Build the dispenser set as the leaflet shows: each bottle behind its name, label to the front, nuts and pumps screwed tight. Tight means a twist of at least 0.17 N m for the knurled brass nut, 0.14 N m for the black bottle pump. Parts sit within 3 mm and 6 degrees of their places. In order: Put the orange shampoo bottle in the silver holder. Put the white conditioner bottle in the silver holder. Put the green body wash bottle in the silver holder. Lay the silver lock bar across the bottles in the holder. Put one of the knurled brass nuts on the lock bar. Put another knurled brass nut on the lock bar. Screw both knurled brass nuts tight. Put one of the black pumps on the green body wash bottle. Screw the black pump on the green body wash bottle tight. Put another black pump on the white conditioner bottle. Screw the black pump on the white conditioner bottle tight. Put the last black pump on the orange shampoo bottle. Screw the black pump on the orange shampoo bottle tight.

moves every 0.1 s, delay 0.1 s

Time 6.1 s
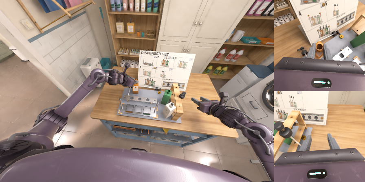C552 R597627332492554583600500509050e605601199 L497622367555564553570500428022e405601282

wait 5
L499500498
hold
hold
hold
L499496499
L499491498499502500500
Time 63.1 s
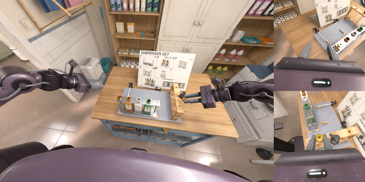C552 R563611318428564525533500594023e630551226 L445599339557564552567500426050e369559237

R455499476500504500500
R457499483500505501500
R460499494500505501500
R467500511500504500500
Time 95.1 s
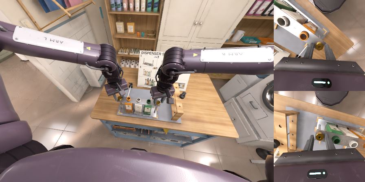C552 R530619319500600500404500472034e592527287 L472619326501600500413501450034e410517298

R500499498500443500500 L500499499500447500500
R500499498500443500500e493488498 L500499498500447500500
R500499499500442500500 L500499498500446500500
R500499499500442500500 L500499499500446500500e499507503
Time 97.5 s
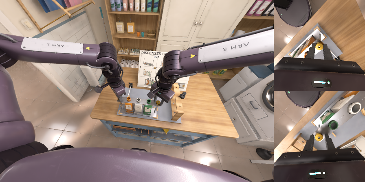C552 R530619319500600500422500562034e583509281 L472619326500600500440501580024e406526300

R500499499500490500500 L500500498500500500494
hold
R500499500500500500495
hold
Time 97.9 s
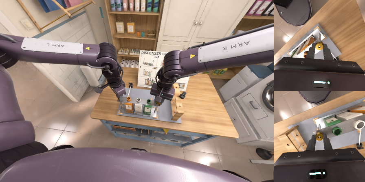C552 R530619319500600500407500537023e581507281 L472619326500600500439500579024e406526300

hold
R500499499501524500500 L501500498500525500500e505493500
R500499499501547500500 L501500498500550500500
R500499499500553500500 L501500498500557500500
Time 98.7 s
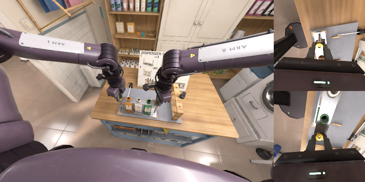C552 R530619319501600499489501599023e586514283 L472619326499600500548501588024e408522299

R499499500501554501500 L501499498500558499500e506490498
R499499501501555500500 L501499497500559499500e502496499
R499499501501555500500 L501499497501558500500
R499499501502554500500e504510503 L500499498500558500500e501500501
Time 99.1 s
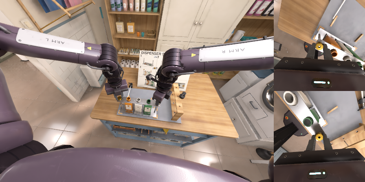C552 R530619318500600498566501575023e589519285 L472619326499600500598501518024e410518299

R500499501502555500500 L500499498499559500500e499504502
R500499501501555500500 L500499498500558500500
R500499501501555499500 L500499498500558500500e500502501
R500499501501555499500e498501502 L500499498500558500500
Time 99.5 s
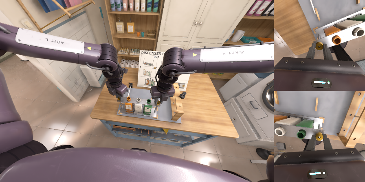C552 R530619318500600499600500502023e591524286 L472619326500600501576501435024e410518298

R501499501501554499500e498497500 L500499498500558500500e502498500
R501499501501554499500 L500499498500558500500e500503502
R501499501501555499500e499500501 L500499498500554500500
R501499501501555499500e498499501 L500499498500533500500e501501501
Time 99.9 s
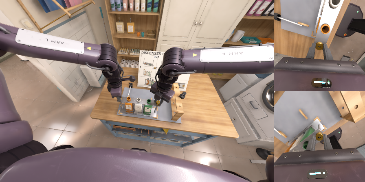C552 R530620318500600499569500427023e592525286 L472619326500600500498500400024e410518298

R501499501501551499500 L500499498500512500500
R501499500501532500500
R500499500501512501500
hold
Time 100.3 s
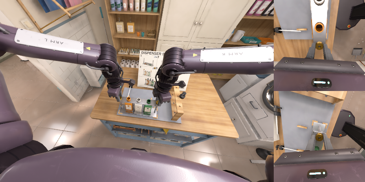C552 R530619319500600500517500402024e592526286 L472619326500600500478500402024e409518298

R500499500500501500500
hold
hold
L501499498500518500500
L501499498500533500500
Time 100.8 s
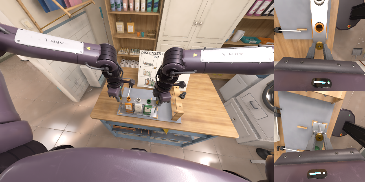C552 R530619319500600500516500401024e593526286 L472619326500600500475500403024e409518298

L500499498500524500500e501502502
hold
L500499499500502500500
hold
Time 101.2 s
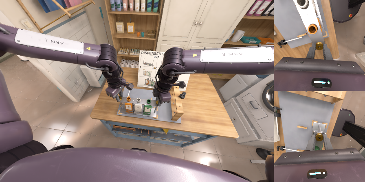C552 R530620319500600499516500401024e592527286 L472619326500600500449500414023e409518298

hold
R499499500500501500516 L500499499500500500517
hold
R499499500501500500500
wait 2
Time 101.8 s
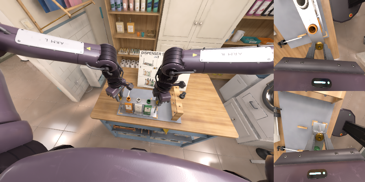C552 R530620319500600500516500401035e592527287 L472619326500600500448500414032e409518298

hold
R501499498 L500499498
R501495499e498493498 L500494498
R502489499500498500508e498488496 L499489499501499499510
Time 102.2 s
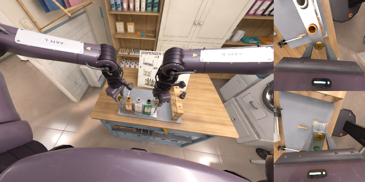C552 R530619319500600500516500401040e592526286 L472619326500600500448500414040e409518298

R507484500500489500500e502487493 L495484501503494496500
R514481501500479500500e507487489 L491481503505487493500
R521483502500468500500e511488486 L486483505507480489500
R528487504500459500500e513490484 L482486507509474485500
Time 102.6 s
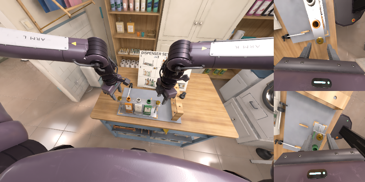C552 R534612320500600500539500408048e594521283 L469612327508599507461509408050e402518293

R531490506500455500500e513491484 L480488508508472482500e449538463
R532493506500453500500e511492485 L479488509507473480500
R533496506500452500500e510494486 L478488510505473479500
R534498506500452500500e509495487 L479488509504474478500
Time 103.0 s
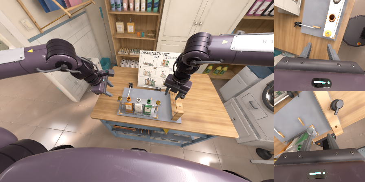C552 R549609323499600500589501454048e600516275 L460607332529592526507525403050e380532276

R534499506501453501500e508495488 L480488508503475476500
R534499506501452501500e508498489 L480488508501476475500
R534499506501452500500e510505492 L481488508500478475500
R535500506501453500500 L483489508499481476500
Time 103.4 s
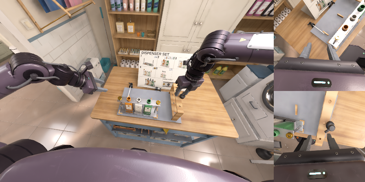C552 R563608327498600500597502526048e605514269 L451601336548576543551516415050e370553252

R534501506501453500500e509506494 L487492505499487482500
R532502506501452500500e507506496 L492495503499492489500
R526508504501452500500e507510499
R518515503501453500500e506512502 L500498499500499499500
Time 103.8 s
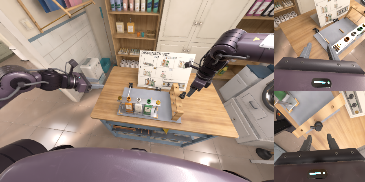C552 R578609330498600500554501584048e610517265 L445599339556565552568500426050e370565238

R510522501501455500500e505515505
R504525499501459500500e504517507 L500499499
R501520498501469500500e503515506
R500513499501481500500e501510505
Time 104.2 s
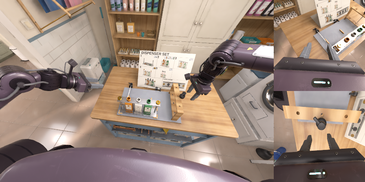C552 R581619330497600500492500600048e613523266 L445598339556564552568500427050e370566238

R500506499501491500500
hold
hold
R500499499
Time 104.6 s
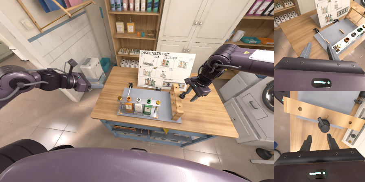C552 R581621331497600501480499598048e613526267 L445598339556564552568500426050e370566238

hold
R497499500
R494500501
R489501502
R485500502500501501500
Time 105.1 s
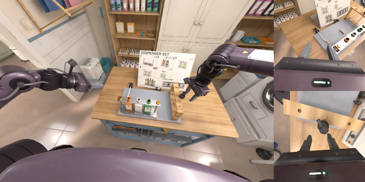C552 R580622331497600501480499598048e613526268 L445598339556564552568500426050e370566238

R484500502
R486500502
R490500501
R494500500
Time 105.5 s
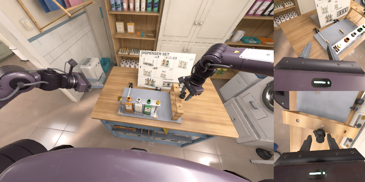C552 R573622332497600500481499598048e610526271 L445598339556564552568500426050e370566238

hold
R500499499
R501499499500500500460
R501499499500500500460
R500500498500500500460
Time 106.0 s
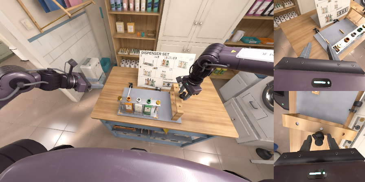C552 R571622333497600500481499598048e609526272 L445598339556564552568500426050e370566238

hold
hold
R501499499
hold
hold
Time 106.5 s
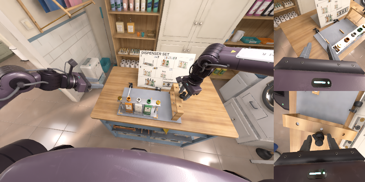C552 R571622333497600500481499598048e609526272 L445598339556564552568500426050e370566238

R501500499500500500460
R501500499500500500469
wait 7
R501500498
hold
hold
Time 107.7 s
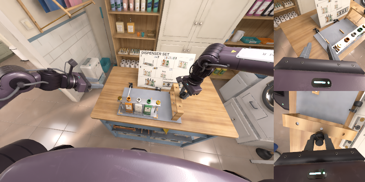C552 R571622333497600500481499598031e609526272 L445598339556564552568500426050e370566238

R501494498
R501486499
R500473499
R500462499
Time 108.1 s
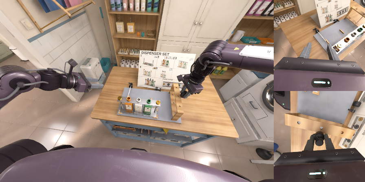C552 R572618333497600500481499598031e609525271 L445598339556564552568500426050e370566238

R500455499500499500500
R500453499e492478493
R500454499e486471492
R498455498500499499500e483468491
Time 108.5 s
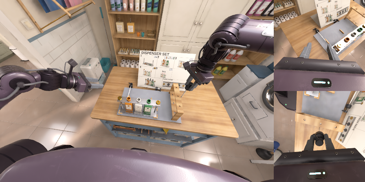C552 R571598333497600501480499598031e608517267 L445598339556564552568500426050e370566238

R491462496500495499500e481472493
R481471495500491499500e479475496
R467483492500486499500e478479500
R456493490501481500500e479485505
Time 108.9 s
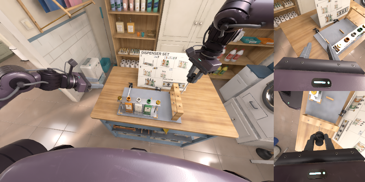C552 R565583332498600501470499595031e600504263 L445598339556564552568500426050e370566238

R450498489501478500500
R449499488500478500500
R449499487500478500500
R450499488500478500500
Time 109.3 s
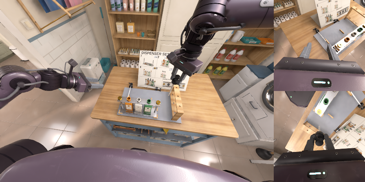C552 R543582327499600500440499580031e591498266 L445599339556564552568500426050e370566238

R451500488500478499500
R454500489500479500500
R464501491500484500500
R476503494500490500500
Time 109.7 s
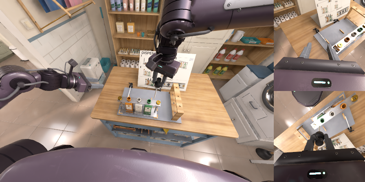C552 R521582322500600500418500557031e580496271 L445599339556564552568500426050e371566238

R489504496500495501500
R499503498
hold
hold
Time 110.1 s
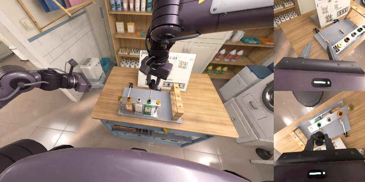C552 R517584321500600500414500551031e576496273 L446598339556564552568500426050e370565238

hold
hold
hold
R501502498
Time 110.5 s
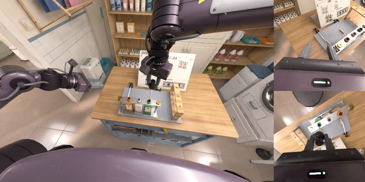C552 R517584321500600500414500551031e576496273 L446598339556564552568500426050e370566238

R501506498
R500513498499501501500
R500521498
R501530499
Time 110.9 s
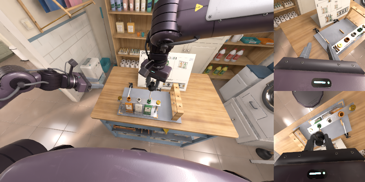C552 R516588321499600499415500552031e576497275 L446598339556564552568500426050e370566238

R501536499
R501539498
R501537498
R501530498
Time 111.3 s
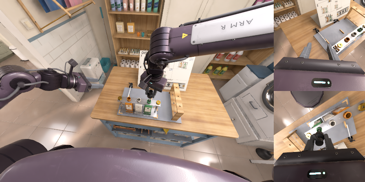C552 R516605320499600499415500552031e576504281 L446599339556564552568500426050e370565238

R501522498
R501512499 L501499498
R501505499
hold
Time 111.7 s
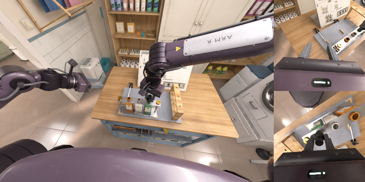C552 R516613320499600499415500552031e575509285 L446599339556564552568500426050e370566238

hold
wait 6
R501500499
R502502499501499499500
R502504499
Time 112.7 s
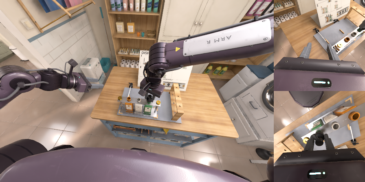C552 R516614321499600499415500552031e575509285 L446599339556564552568500426050e370566238

R501505498
R501505498
R501503499
R501502499
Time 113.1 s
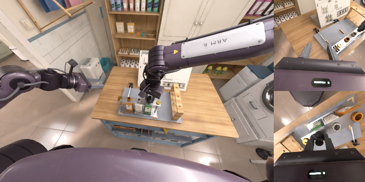C552 R517616321500600500414500551031e575510286 L446599339556564552568500426050e370566238

Re497498500
hold
hold
R501500499501524500504
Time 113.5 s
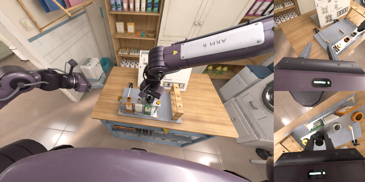C552 R517617321500600500414500551031e574510286 L446599339556564552568500426050e370566238

R501500499501547500500
R501500499500554500500
R501500499500555500500
R501500499501556500500
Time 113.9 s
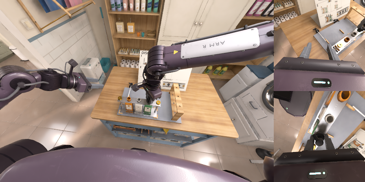C552 R517617321500600500465500594031e577514288 L446599339556564552568500426050e370566238

R501500499501556500500
R501499499501555500500e503511504
R501499499501555500500
R501500500501555500500e503510504
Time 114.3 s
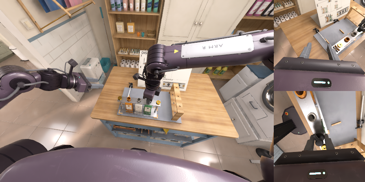C552 R517616321501600500549500587031e579520290 L446598339556564552568500426050e370565238

R501500500501555500500e499501501
R501499499501555500500
R501499499501556500500e498500501
R501500499501556500500e498499501
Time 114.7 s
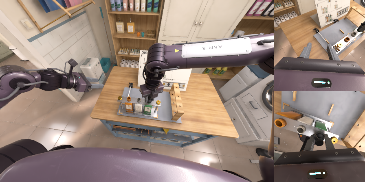C552 R517616321500600500598500521031e580522291 L446598339556564552568500426050e370566238

R501499499501555500500e498499500
R501499498500555500500e498500500
R501499498500555500500e499502501
R501500498500555500500e498500501
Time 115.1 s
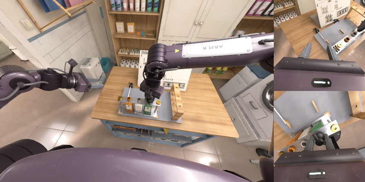C552 R517616321500600500580500440031e580522291 L446598339556564552568500426050e370566238

R501499499500556500500
R501499499500556500500e499500501
R501499499500555500500e499499500
R501499498501555500500e499499500
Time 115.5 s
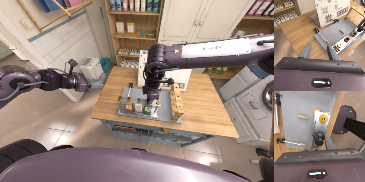C552 R517617321500600499506499400031e580523291 L446599339556564552568500426050e370566238

R501499498501556500500e500501500
R501499499501555500500e500502501
R501499499501555500500e499501501
R501499499501555500500e500502501
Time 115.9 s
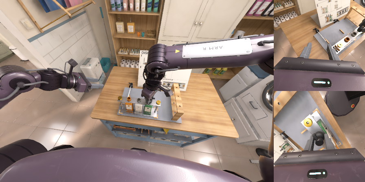C552 R517617320500600500429500430031e581523291 L446598339556564552568500426050e370566238

R501499499501552500531
R501499499500532500500
R502499499500511500500
hold
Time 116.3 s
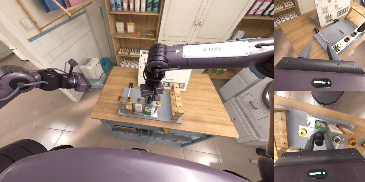C552 R517617321500600500401499483033e582525292 L446598339556564552568500426050e370566238

hold
hold
R500500499500496500500
R501500499500477500500
